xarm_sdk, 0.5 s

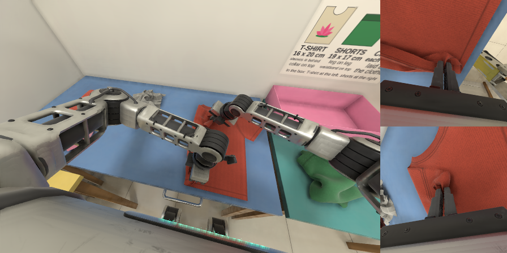R 540 -11 812, 41 35 -84, -21 -86 -46, 5. L 269 33 809, 0 20 -98, -100 0 0, 4. Base. Head 12 52. Camera 114 15 1277, 60 13 -79, 21 -98 0
right.set_servo_cartesian([540.3, -11.1, 811.7, -151.1, -16.2, -22.7])
right.set_gripper_position(42)
left.set_servo_cartesian([269.1, 33.3, 809.2, 179.8, 11.4, -89.9])
left.set_gripper_position(35)
base.move(0.0, 0.0, 0.0)
head.move(11.9, 52.0)

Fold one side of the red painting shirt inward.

right.set_servo_cartesian([540.7, -10.2, 813.9, -151.2, -16.4, -22.3])
right.set_gripper_position(56)
left.set_servo_cartesian([268.6, 33.7, 811.2, 179.8, 11.5, -89.9])
left.set_gripper_position(50)
base.move(-0.1, 0.0, 0.0)
